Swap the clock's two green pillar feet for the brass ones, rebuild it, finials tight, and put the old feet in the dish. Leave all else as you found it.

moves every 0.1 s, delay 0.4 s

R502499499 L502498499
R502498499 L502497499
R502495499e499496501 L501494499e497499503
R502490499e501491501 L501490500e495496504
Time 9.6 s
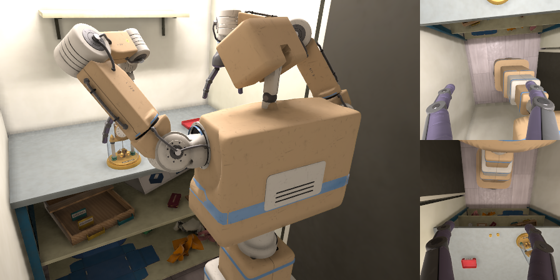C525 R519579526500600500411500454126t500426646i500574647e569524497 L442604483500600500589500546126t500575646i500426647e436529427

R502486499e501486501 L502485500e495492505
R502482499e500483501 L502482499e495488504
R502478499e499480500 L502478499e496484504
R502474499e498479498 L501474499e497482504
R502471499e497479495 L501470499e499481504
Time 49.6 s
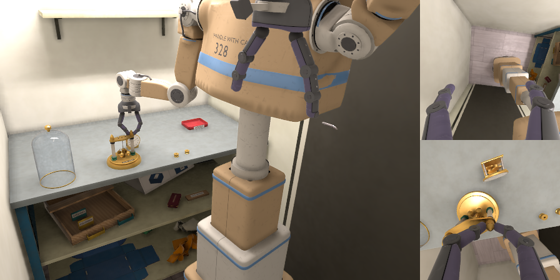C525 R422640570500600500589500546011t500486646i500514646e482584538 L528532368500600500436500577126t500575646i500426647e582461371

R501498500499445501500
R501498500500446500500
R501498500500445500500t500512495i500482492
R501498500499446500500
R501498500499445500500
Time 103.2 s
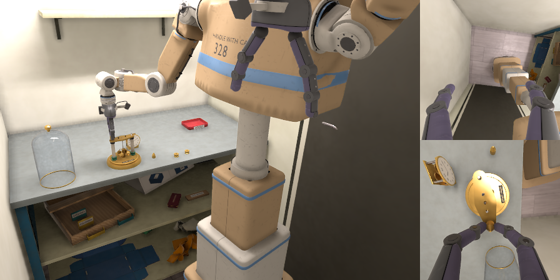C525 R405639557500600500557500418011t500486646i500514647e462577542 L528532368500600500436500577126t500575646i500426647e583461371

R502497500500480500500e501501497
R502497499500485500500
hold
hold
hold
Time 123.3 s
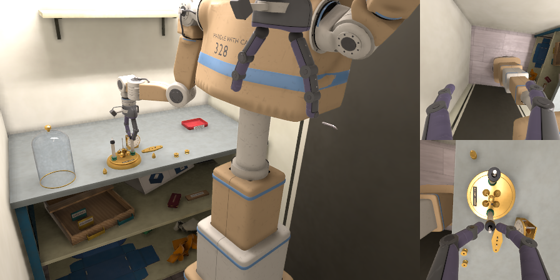C525 R422645570500600500438500578018t500483646i500517647e481584538 L528532368500600500436500577126t500575646i500426647e582461371

Rt500513495
R501494501i500481492
R501486501t500513495
R502477501
R504472502
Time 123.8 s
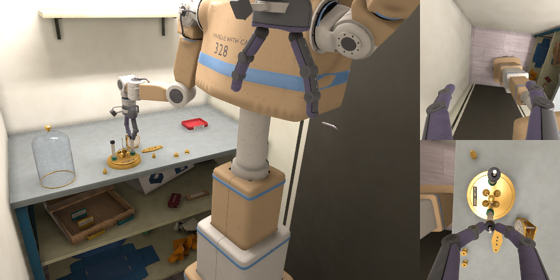C525 R422645570500600500438500578014t500484646i500515646e481584538 L528532368500600500436500577126t500575646i500426647e582461371

R512479507
R524493513
R534509517
R539521520
R539527520
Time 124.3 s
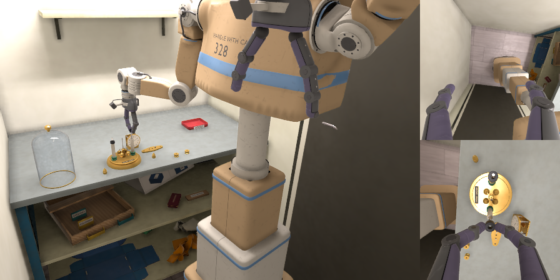C525 R424635572499600500438499578014t500485646i500515646e484584542 L528532368500600500436500577126t500575646i500426647e582461371

R539530520
R540531521
R539531521
R539532521
R539533521
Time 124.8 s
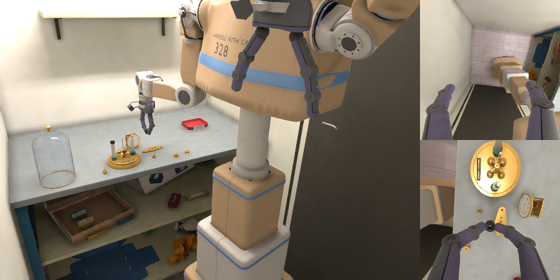C525 R442645582500600500438500578014t500485646i500515646e490585536 L528532368500600500436500577126t500575646i500426647e582461371

R534532518
R524528513
R515522508
R507515504
R502508501
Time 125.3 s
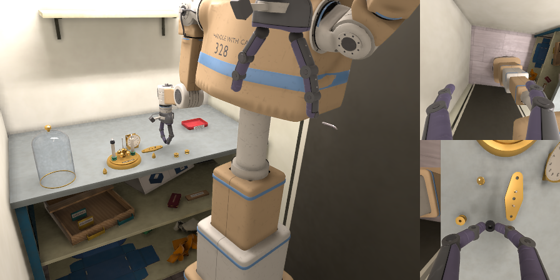C525 R461663593500600500438500578014t500485646i500515646e487585534 L528532368500600500436500577126t500575646i500426647e582461371

hold
hold
hold
Rt500510496i500486495
Rt500503499i500495499
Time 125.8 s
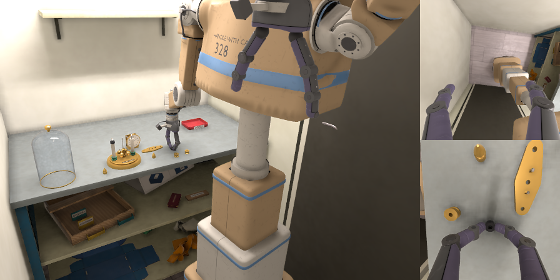C525 R465670596500600500438500578014t500485646i500515646e486585537 L528532368500600500436500577126t500575646i500426647e582461371

Rt500499500i500501500
Rt500497500i500503500
Rt500496500i500504500
hold
Rt500497500i500503500
hold
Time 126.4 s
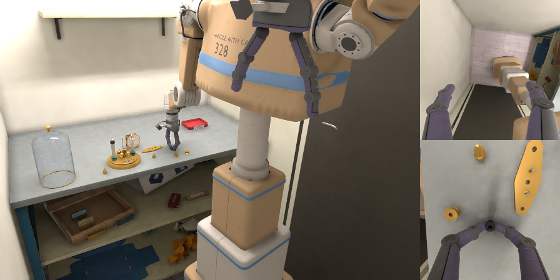C525 R465670596500600500438500578018t500483646i500517646e486585537 L528532368500600500436500577126t500575646i500426647e582461371

R501498500i500502500
R501492500t500499500
R499483500
R494470497
R487461493
R478459488
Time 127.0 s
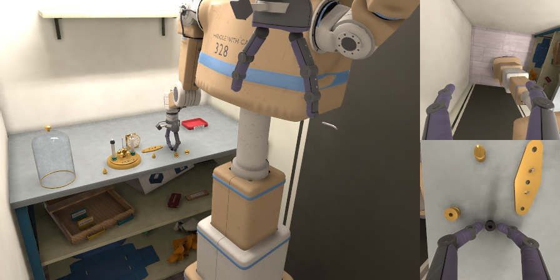C525 R465669595500600500438500578026t500479646i500521646e486585537 L528532368500600500436500577126t500575646i500426647e582461371

R471463485
R466467481
R464472480
R461473479
R461474479
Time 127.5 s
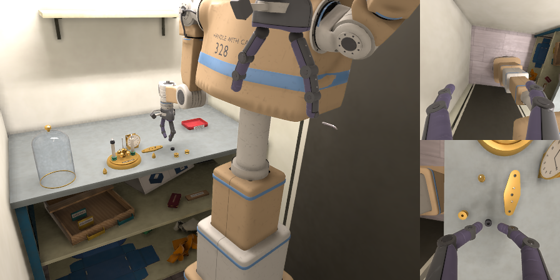C525 R456651590500600501438499578026t500478646i500521646e491585534 L528532368500600500436500577126t500575646i500426647e582461371

R461476479
R460478480
R462484481
R467492483
R479502488
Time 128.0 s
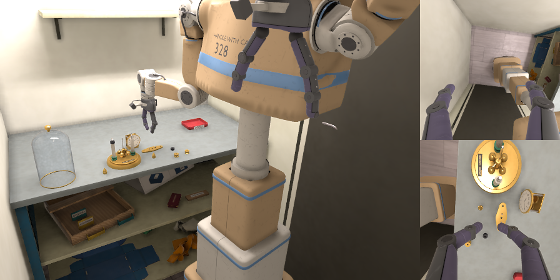C525 R437638578500600501438499578026t500478646i500521646e491585540 L528532368500600500436500577126t500575646i500426647e582461371

R489508494
R497507498
hold
hold
hold
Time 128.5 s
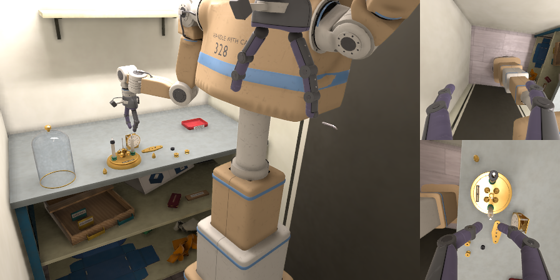C525 R422636570500600500438500578026t500478646i500521646e482584542 L528532368500600500436500577126t500575646i500426647e582461371

R501506500i500499500
R501513501
R500521501
R500526501
R501527500
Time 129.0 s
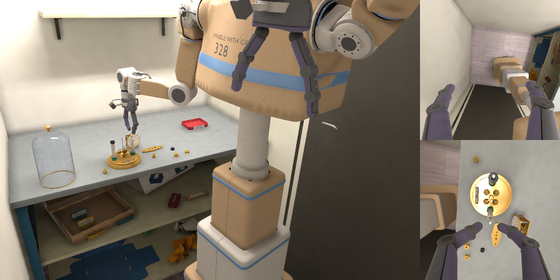C525 R422638570500600500438500578026t500478646i500521646e482584541 L528532368500600500436500577126t500575646i500426647e582461371

R501523500i500501500
R501517500
R501509500
R502503501
hold
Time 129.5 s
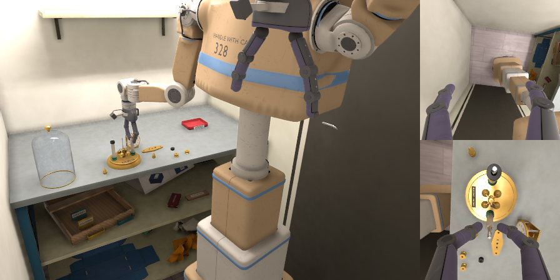C525 R422651570500600500438500578026t500478646i500520646e479584537 L528532368500600500436500577126t500575646i500426647e582461371

R501499500
hold
Rt500504500i500496500
hold
Rt500504500i500496500
Rt500504500i500496500
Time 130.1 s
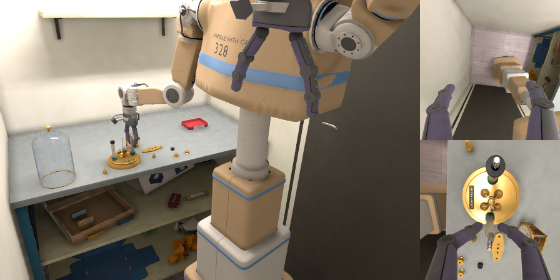C525 R422653570500600500438500578026t500478646i500521646e478584536 L528532368500600500436500577126t500575646i500426647e582461371

Rt500504500i500496500
Rt500504500i500496500
Rt500504500i500496500
Rt500502499i500496499
Rt500508497i500487495
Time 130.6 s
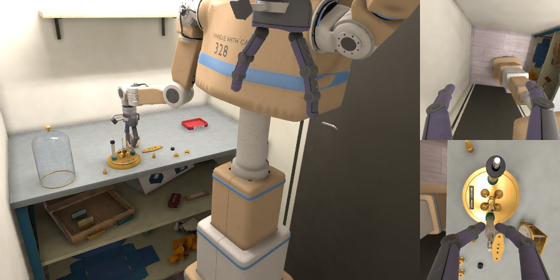C525 R422653570500600500438500578014t500485646i500516646e478584536 L528532368500600500436500577126t500575646i500426647e582461371

Rt500514493i500479490
R501497501t500515493i500478489
R501490500t500516493i500477489
R501482500
R501473500
R501466501
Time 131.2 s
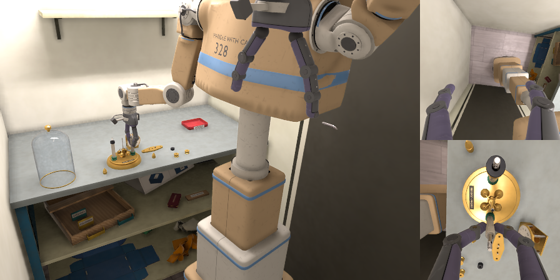C525 R422653570500600500438500578009t500487645i500513646e479584536 L528532368500600500436500577126t500575646i500426647e582461371

R501463501
R501463501
R501464501
R502468504
R506481513
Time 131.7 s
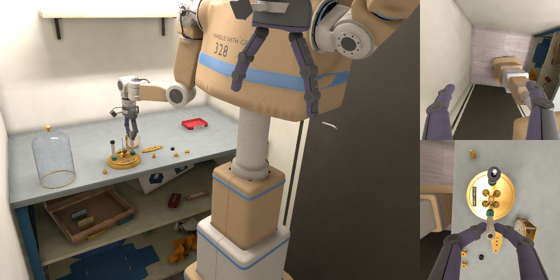C525 R422642570499600500438499578009t500487645i500513646e482584540 L528532368500600500436500577126t500575646i500426647e582461371

R511496523
R515511533
R518522539
R519530541
R518531539
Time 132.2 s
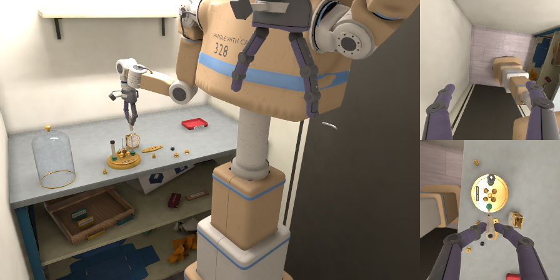C525 R423628574500600500438499578009t500487645i500513646e483583546 L528532368500600500436500577126t500575646i500426647e582461371

R518532539
R518532538
R519533539
R517532536
R514531529
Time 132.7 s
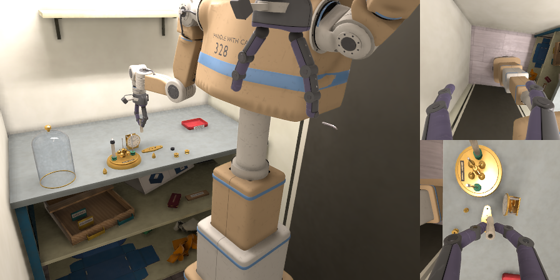C525 R431641594500600499438501578009t500488645i500513646e477582547 L528532368500600500436500577126t500575646i500426647e582461371

R510526519
R505518510
R503511503
hold
R501500500
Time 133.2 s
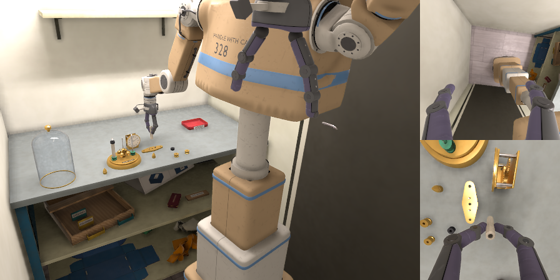C525 R438658611500600499438501578009t500488645i500513646e471576558 L528532368500600500436500577126t500575646i500426647e582461371

hold
R501499500
Rt500512495i500483493
Rt500504499i500494498
Rt500499500i500501500
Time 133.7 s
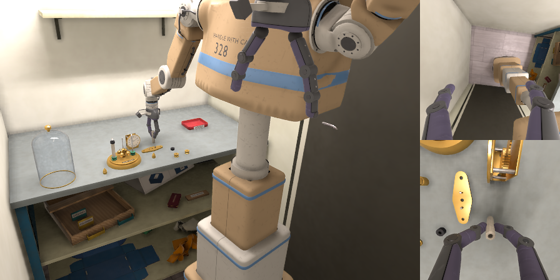C525 R438662613500600500438500578009t500488645i500513646e470574560 L528532368500600500436500577126t500575646i500426647e582461371

Rt500497500i500503500
Rt500495500i500505500
Rt500490500i500509500
Rt500492500
Ri500505500
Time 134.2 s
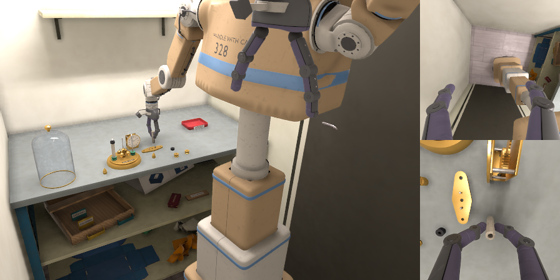C525 R439662613500600500438500578013t500485646i500515646e470575560 L528532368500600500436500577126t500575646i500426647e582461371

hold
hold
R501497500
R501490501
R501481500
R500467498
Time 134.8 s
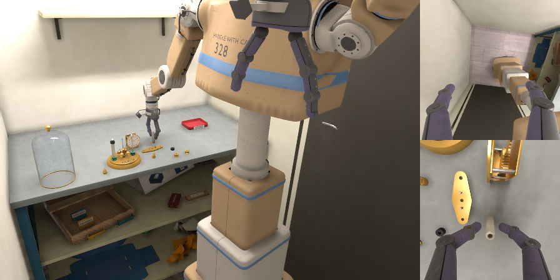C525 R439663613500600500438500578031t500476646i500524646e470575560 L528532368500600500436500577126t500575646i500426647e582461371

R497456494
R491455484
R485461474
R478472465
R474481459
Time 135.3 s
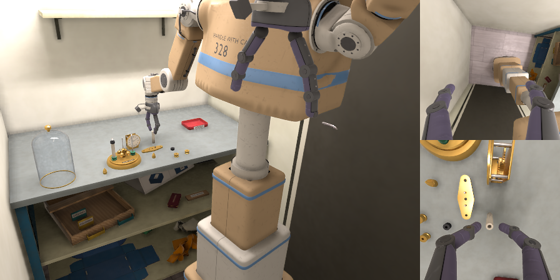C525 R438650612500600501438499578031t500476646i500524646e473578556 L528532368500600500436500577126t500575646i500426647e582461371

R472488456
R471491456
R472493456
R472493457499501500500
R472492456
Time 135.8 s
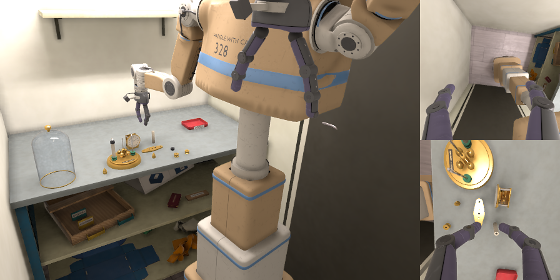C525 R427637594500600501438499578031t500476646i500524646e477581549 L528532368500600500436500577126t500575646i500426647e582461371

R472493458
R472496458
R475500461
R482505471
R490508483
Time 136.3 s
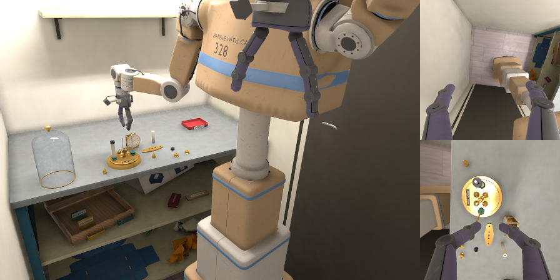C525 R412634570500600501439500579031t500476646i500524646e473581544 L528532368500600500436500577126t500575646i500426647e582461371

R497506494
hold
hold
hold
R501503500
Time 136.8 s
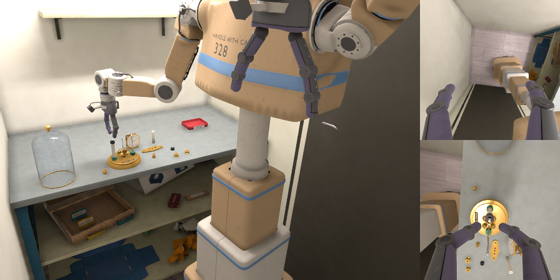C525 R405637557500600500439500579031t500476646i500524646e468580539 L528532368500600500436500577126t500575646i500426647e583461371

R500509500
R501513500
R501515501
R501512500
R501506500
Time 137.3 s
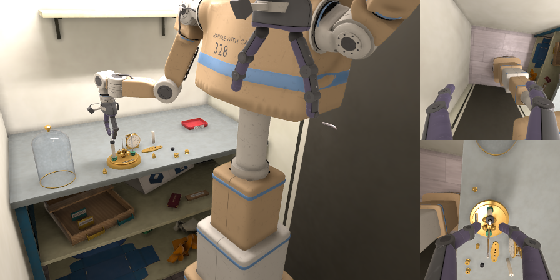C525 R404639557500600500438500579031t500476646i500524646e468580538 L528532368500600500436500577126t500575646i500426647e583461371

R501502500
hold
hold
hold
Rt500505500i500495500
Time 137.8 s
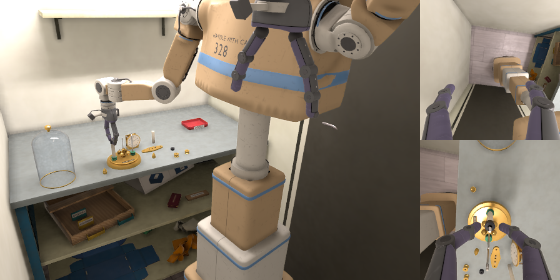C525 R404644557500600500439500579031t500476646i500524646e467580536 L528532368500600500436500577126t500575646i500426647e583461371

hold
Rt500505500
Rt500505500i500495500
Rt500505500
Rt500505500i500495500
Rt500502499i500497499
Rt500506497i500490496
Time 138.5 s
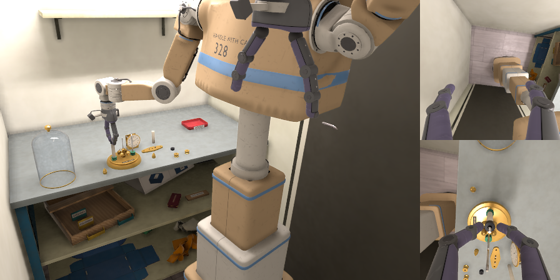C525 R404644557500600500439500579021t500481646i500519646e467580536 L528532368500600500436500577126t500575646i500426647e583461371

Rt500511495i500483493
Rt500513495i500481492
R501494501t500513495
R502486501500499500500
R503477502
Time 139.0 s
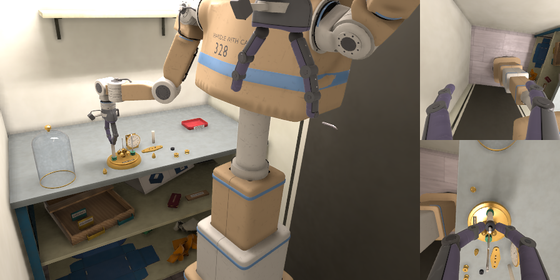C525 R404644557500600500439500579016t500484646i500516646e467580536 L528532368500600500436500577126t500575646i500426647e583461371

R505471503
R513473510
R525482520
R535494527
R540503531
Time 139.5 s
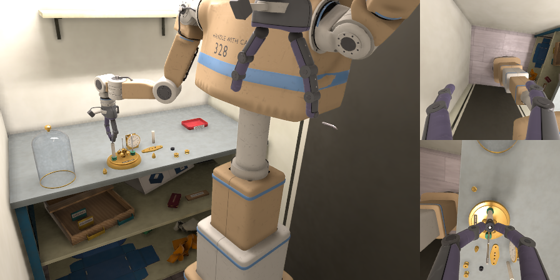C525 R405638557500600500438500578014t500484646i500515646e469581539 L528532368500600500436500577126t500575646i500426647e583461371

R542508532
R542510532
R542511533
R541511533
R542511532
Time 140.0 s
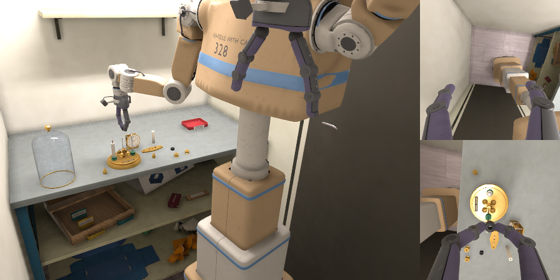C525 R419634570500600500438500578014t500485646i500515646e481583543 L528532368500600500436500577126t500575646i500426647e582461371

R542511533
R542511533
R542511533
R541514532
R537520530
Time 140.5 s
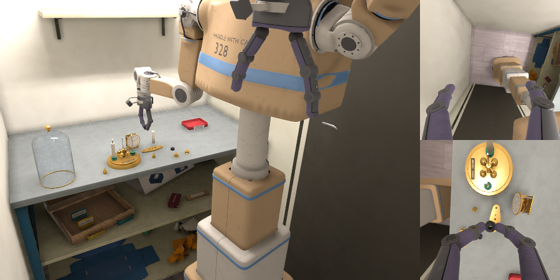C525 R440640588500600500438500578014t500485646i500515646e488584541 L528532368500600500436500577126t500575646i500426647e582461371

R532530527
R526539521
R517542513
R509542507
R502533503
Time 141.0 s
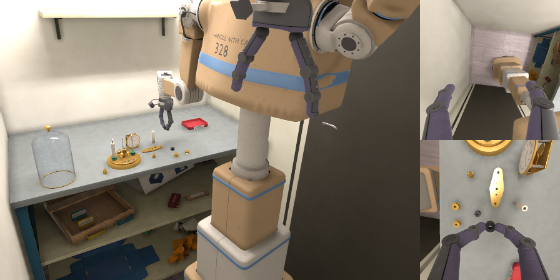C525 R460649605500600499438500578014t500485646i500515646e486583545 L528532368500600500436500577126t500575646i500426647e582461371

R500518500
R500508500
hold
hold
hold
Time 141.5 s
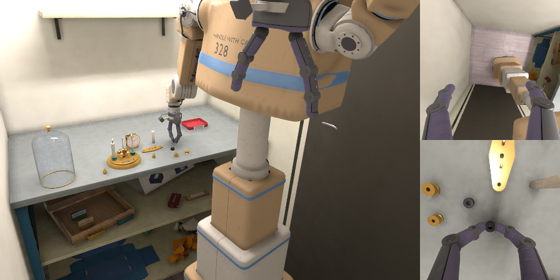C525 R466669610500600499438501578014t500485646i500515646e482581552 L528532368500600500436500577126t500575646i500426647e582461371

Rt500510496i500486495
Rt500503499i500495499
Rt500499500i500501500
Rt500497500i500503500
Rt500496500i500504500
hold
Ri500503500
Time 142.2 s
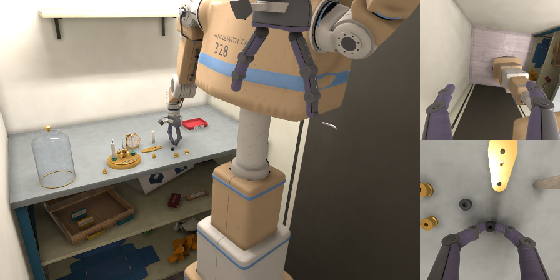C525 R465670610500600500438500578016t500484646i500516646e482581552 L528532368500600500436500577126t500575646i500426647e582461371

hold
R501498500t500499500i500502500
R501491500i500501500
R499480499t500499500
R494466495
R487456489t500499500
